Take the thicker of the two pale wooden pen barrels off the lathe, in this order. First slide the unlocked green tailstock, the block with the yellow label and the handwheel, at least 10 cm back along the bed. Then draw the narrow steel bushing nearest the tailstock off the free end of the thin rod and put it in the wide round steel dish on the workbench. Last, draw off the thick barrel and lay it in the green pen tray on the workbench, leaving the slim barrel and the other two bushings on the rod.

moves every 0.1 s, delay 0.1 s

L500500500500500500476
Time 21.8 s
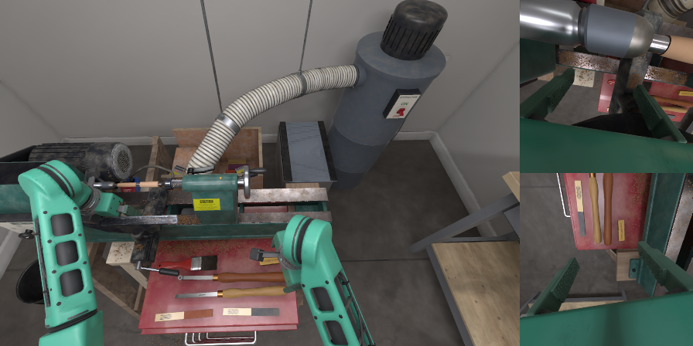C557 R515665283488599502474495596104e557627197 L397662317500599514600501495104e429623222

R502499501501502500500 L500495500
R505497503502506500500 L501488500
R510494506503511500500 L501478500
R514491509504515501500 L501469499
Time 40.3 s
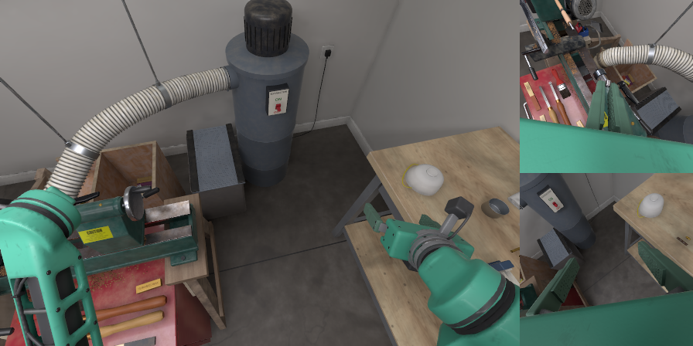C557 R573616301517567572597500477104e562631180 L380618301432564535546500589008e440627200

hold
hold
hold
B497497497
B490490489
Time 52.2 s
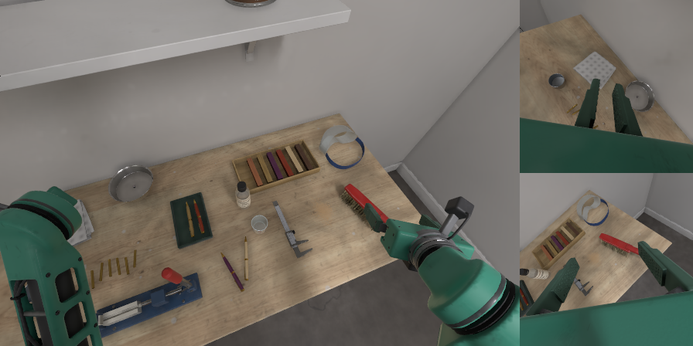C557 R573616301517567572597500477104e562631180 L380618302432564536547500588023e440626200

B497500508
B492501520
B486501535
B482501548
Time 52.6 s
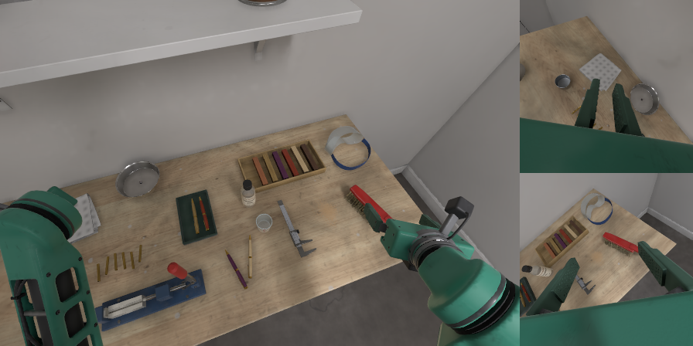C557 R573616301517567572597500477104e562631180 L380618302432564536547500589023e440626200

B478501559
B475501567
B473501571
B473501573
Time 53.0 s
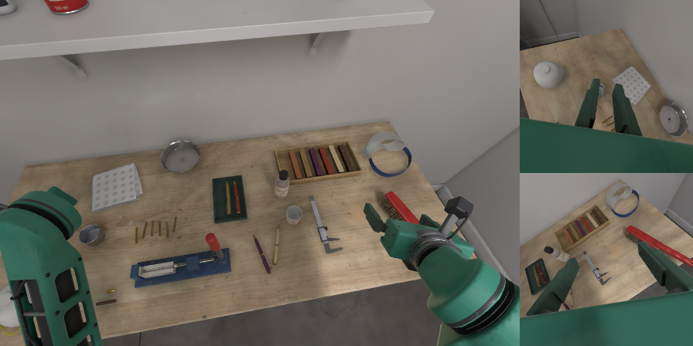C557 R573616301517567572597500477104e562631180 L380618302432565536547500588023e440626200

B474501569
B476501565
B479501557
B483501545
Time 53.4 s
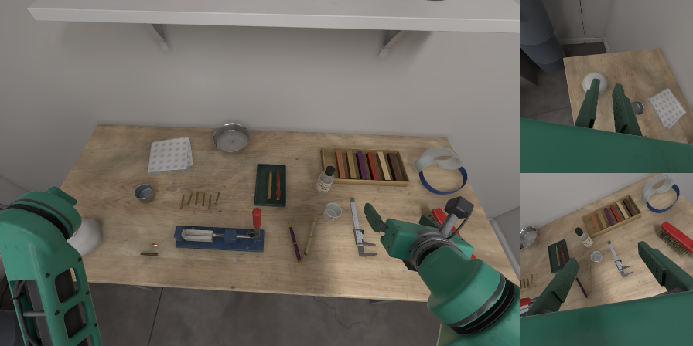C557 R573616301517567572597500477104e562631180 L380618302433565536547500588023e440626200

B488501533
B493501518
B498501507
B499502507
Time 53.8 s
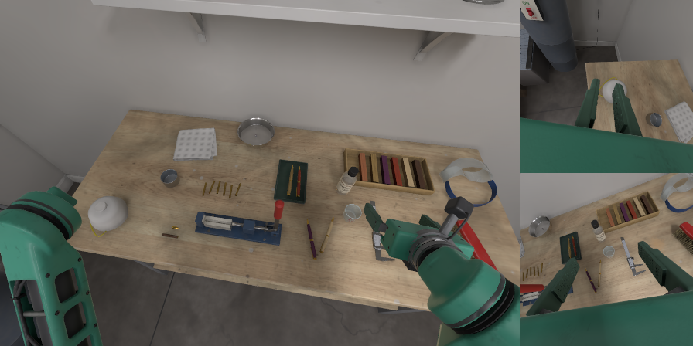C557 R573616301517567572597500477104e562631180 L380618302433565536547500588023e440626200

B497505514
B494508524
B491511532
B489513540
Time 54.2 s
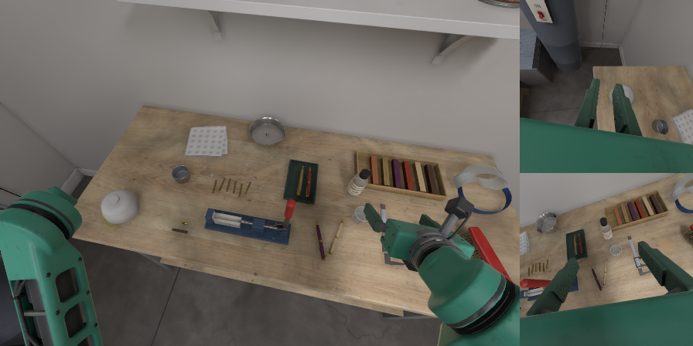C557 R573616301517567572597500477104e562631180 L380618302432564536547500588023e440626200

B488515548
B486517555
B484519562
B483521567
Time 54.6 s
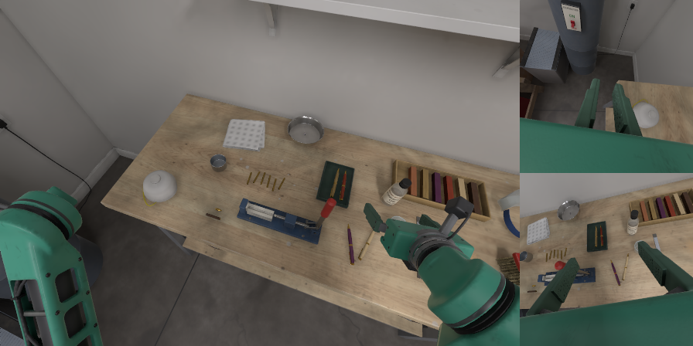C557 R573616301517567572597500477104e562631180 L380618302432564536547500588023e440626200

B481522571
B480524575
B480524578
B479525581
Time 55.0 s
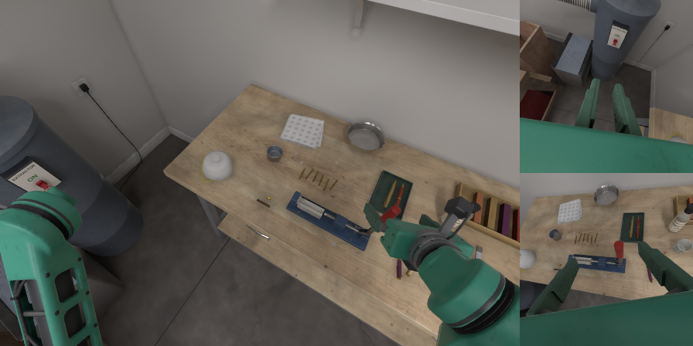C557 R573616301517567572597500477104e563631179 L380618302433565536547500588023e442626203

B478525582
B478526582
B478525582
B479525581
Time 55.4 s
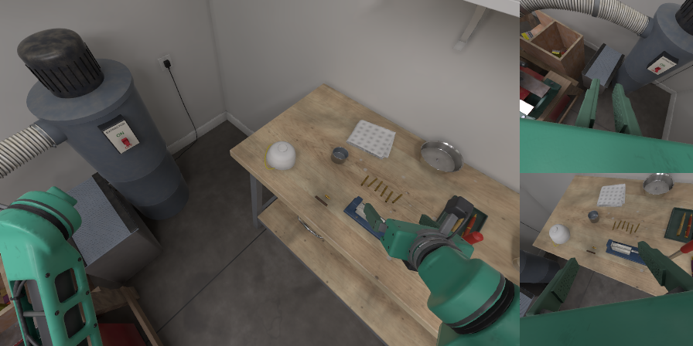C557 R573616301517567572597500477104e562631180 L380618302433565536547500588023e440626200

B480524578
B480523576
B481522572
B483521565
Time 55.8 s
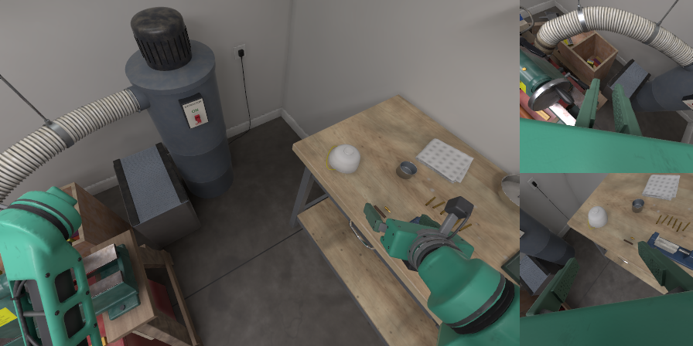C557 R573616301517567572597500477104e562631180 L380618302433565536547500588023e440626200

B485519560
B487517554
B488515548
B490513540
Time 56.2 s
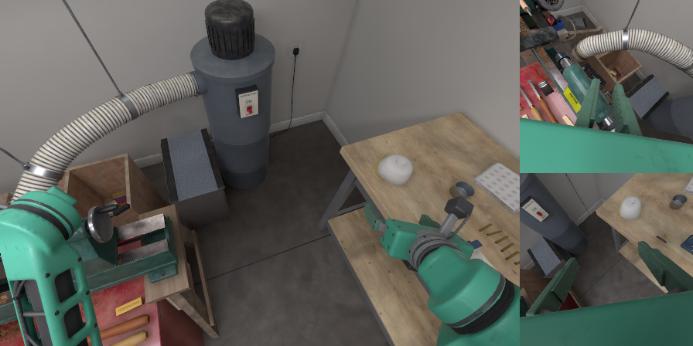C557 R573616301517567572597500477104e562631180 L380618302433565536547500588023e440626200

B492511533
B494508524
B496505516
hold
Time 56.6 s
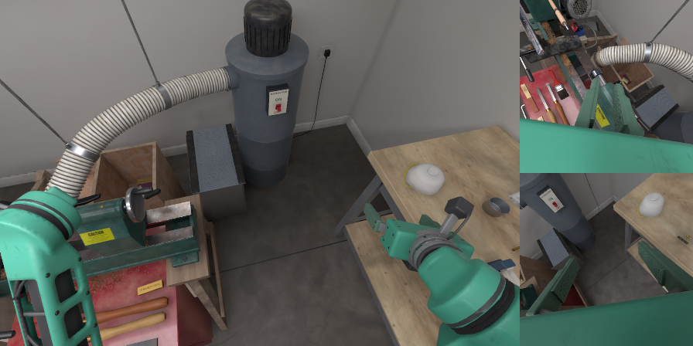C557 R573616301517567572597500477104e562631180 L380618302433565536547500588023e440626200

hold
hold
hold
hold
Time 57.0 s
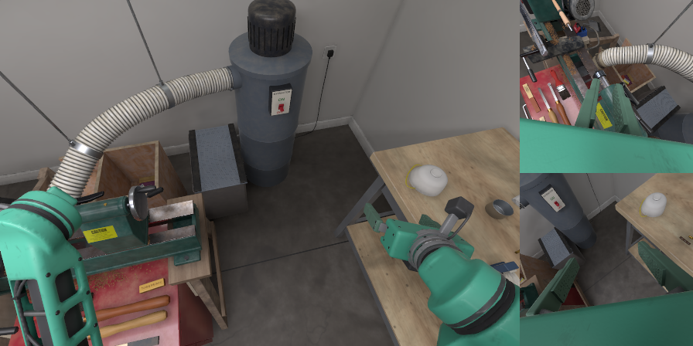C557 R573616301517567572597500477104e562631180 L380618302432564536547500588023e440626200

L493501499500498500515
L484502498500495500500
L473503497500492500500
L466504496500490500500
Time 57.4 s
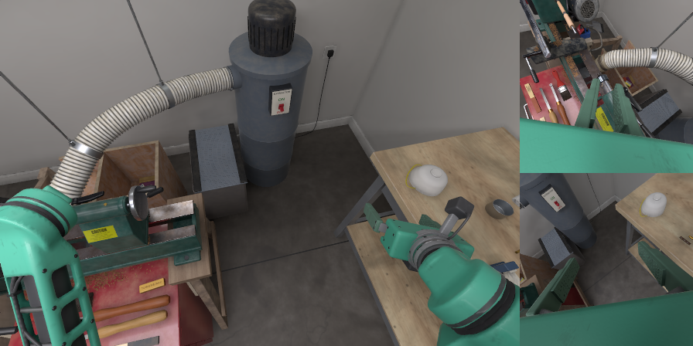C557 R573616301517567572597500478104e562631180 L376619301431565532542500591023e439626201

L458505494500488500500
L452505493500485500500
L449505493500484500500
L450505494500485501500
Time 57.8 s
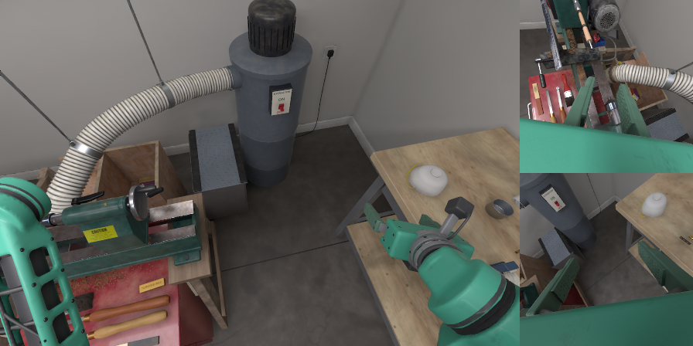C557 R573616301517567572597500478104e562631180 L354621298426565516521500598038e432623210

L450506493500485501500
L449507493500484500500
L449505493500484500500
L450506493500485501500
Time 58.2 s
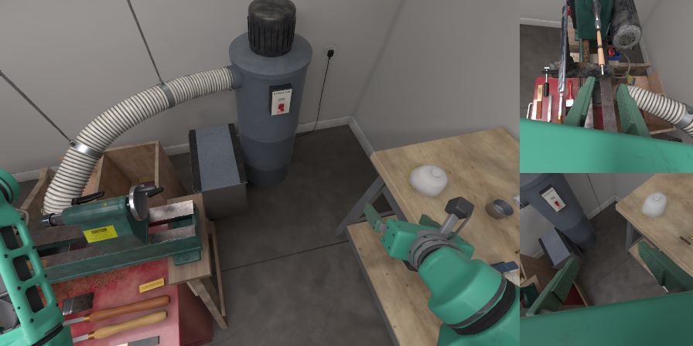C557 R573616301517567572597500478104e562631180 L332624295424565498498500600038e423617219

L453510493500484501500
L457515494500485500500
L468521496501490500500
L480527497
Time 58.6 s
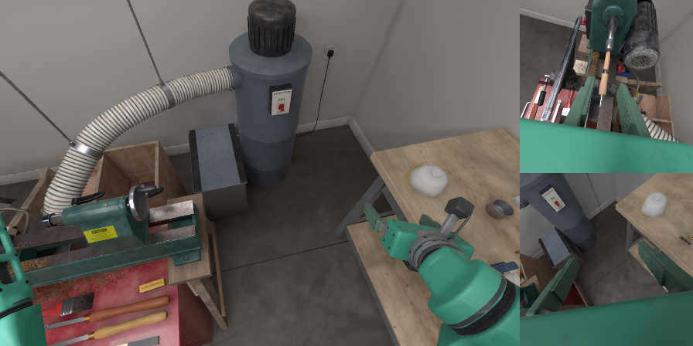C557 R573616301517567572597500478104e562631180 L314630293425564483478500597038e413610227

L491528498500499500500
L495521500
L498516501
L500513500
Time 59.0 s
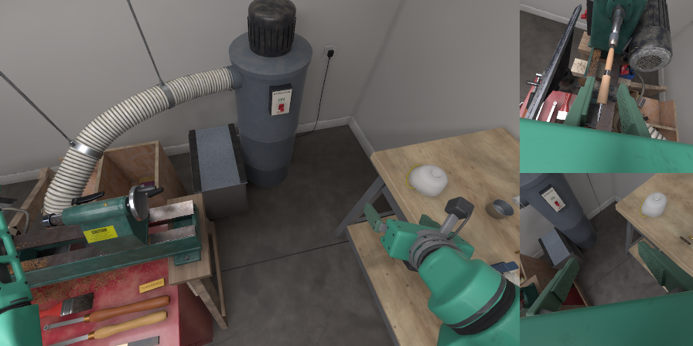C557 R573616301517567572597500477104e562631180 L311639292426564482476500597038e412611227

L500507500
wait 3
L500500500500500500470
hold
hold
